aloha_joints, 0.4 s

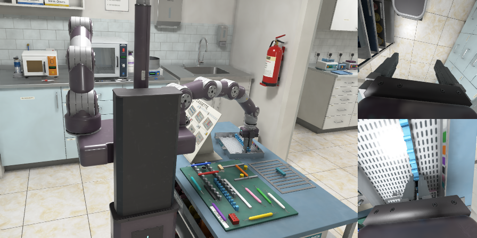R joints 72 83 2 45 -1 48 119, 225 -717 26, 0 -2 -100, -19 -98 2, 11. L joints -7 18 24 112 0 26 7, 386 147 199, 0 0 -100, 0 100 0, 94. Torso joints 833. Base. Camera -1051 273 776, 86 -37 -36, -37 -93 7
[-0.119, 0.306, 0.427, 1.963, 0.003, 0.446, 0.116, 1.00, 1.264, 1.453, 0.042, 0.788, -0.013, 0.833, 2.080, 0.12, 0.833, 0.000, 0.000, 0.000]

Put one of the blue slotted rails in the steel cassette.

[-0.120, 0.307, 0.427, 1.962, 0.002, 0.447, 0.118, 1.00, 1.264, 1.485, 0.035, 0.759, -0.014, 0.837, 2.082, 0.00, 0.833, 0.000, 0.000, 0.000]
